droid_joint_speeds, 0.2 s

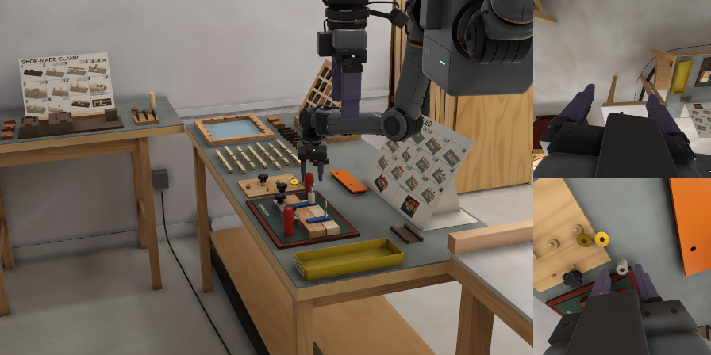R joints 5 4 47 79 11 -86 32, 318 -565 53, 0 0 -100, -100 1 0, 45. L joints 0 135 4 111 -74 43 119, 371 466 593, 0 0 -100, 0 -100 0, 94. Torso joints 742. Base. Camera 540 1539 883, -3 -93 -36, -100 4 -2

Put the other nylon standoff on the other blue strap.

[0.06, 0.02, 0.05, -0.28, -0.03, 0.24, -0.02, 0.52, 0.00, 0.00, 0.00, 0.00, 0.00, 0.00, 0.00, 0.00, 0.000, 0.000, 0.000, 0.00]
